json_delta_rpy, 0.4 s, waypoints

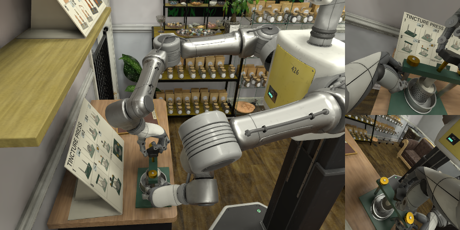R 561 -29 959, 1 0 -100, -94 -34 0, 40, tips 14 22 134, 26 77 136, 6 79 136, -11 43 71. L 567 52 844, 20 -74 -64, -97 -26 0, 8, tips 16 -37 134, 26 -61 136, 7 -62 135, -11 -46 60. Base. Camera 611 691 1600, -14 -82 -56, -99 15 2

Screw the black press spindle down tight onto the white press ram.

{"right": {"position": {"x": 0.3, "y": 0.3, "z": -0.6}, "rotation": {"roll": 0.1, "pitch": 0.0, "yaw": -30.0}, "grip": 0.23, "thumb": {"thumb_x": 0.9, "thumb_y": 10.0, "thumb_z": -2.0}, "index": {"index_x": -0.8, "index_y": -5.0, "index_z": -0.9}, "middle": {"middle_x": 0.0, "middle_y": -5.7, "middle_z": -2.2}, "ring": {"ring_x": 0.0, "ring_y": 0.0, "ring_z": -3.0}}, "left": {"position": {"x": -0.3, "y": -0.2, "z": 0.2}, "rotation": {"roll": 0.4, "pitch": 0.8, "yaw": 0.1}, "grip": 0.00, "thumb": {"thumb_x": -2.0, "thumb_y": -13.1, "thumb_z": -4.0}, "index": {"index_x": -2.0, "index_y": 8.1, "index_z": -2.9}, "middle": {"middle_x": 0.3, "middle_y": 5.0, "middle_z": -2.2}, "ring": {"ring_x": 0.0, "ring_y": 0.5, "ring_z": 0.3}}, "base": {"forward": 0.4, "left": 0.5, "turn_left": 0.0}}
